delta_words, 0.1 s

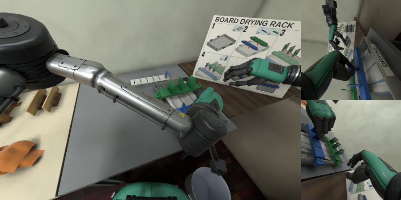R 326 264 329, -38 79 48, -77 -56 31, 20, tips 15 29 124, 23 64 125, 6 64 125, -10 40 66, -21 39 59. L 169 296 230, -8 72 69, -91 23 -34, 0, tips 14 -38 124, 16 -54 126, 6 -45 63, -10 -43 56, -22 -42 51. Base. Head 1 32. Camera 369, -1 76 65, 100 1 0

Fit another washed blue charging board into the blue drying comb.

R right 0 open 1t500500500i500500500m500500500r500500499l500500499 L right 0t501503500i500497500m500500500r500500500l500500500 B500500500
